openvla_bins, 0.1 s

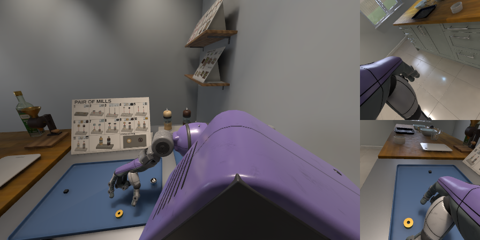R -184 250 422, -14 99 -5, -95 -12 28, 48, tips 15 4 123, 15 89 124, 6 44 74, -10 40 67. L -376 400 -370, 0 92 40, 96 11 -26, 96, tips 15 12 123, 21 -106 124, 4 -106 125, -13 -107 122. Base. Head -73 24. Camera 1354, 0 -92 -40

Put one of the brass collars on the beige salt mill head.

128 128 128 128 128 128 127 128 128 128 128 128 128 128 128 128 128 128 128 128 128 128 128 128 128 255 128 128 128 128 128 128 128 128 128 128 128 128 128 128 128 128 128
